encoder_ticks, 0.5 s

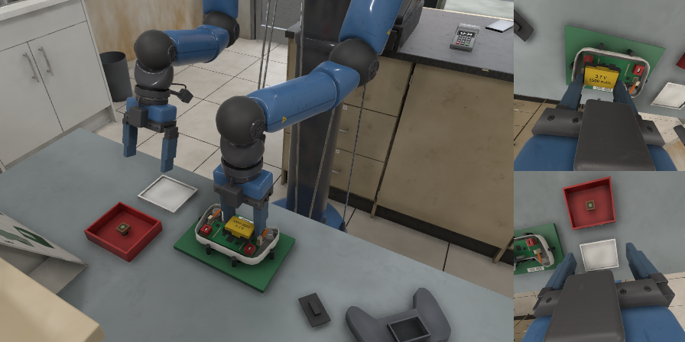R joints -12 1 107 -4 -88 11, 506 -144 987, 35 0 -94, 0 -100 0, 94. L joints -14 17 82 0 -99 14, 527 109 946, 0 0 -100, 1 -100 -1, 57. Torso joints 831. Base. Camera 934 370 1472, -67 -38 -64, -50 87 0
1916,2057,3268,2001,1046,2171,94,1894,2239,2979,2045,924,2210,57,831,0,0,2048

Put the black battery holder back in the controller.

1917,2057,3268,2002,1047,2170,94,1864,2261,2919,2049,959,2240,47,831,0,0,2048
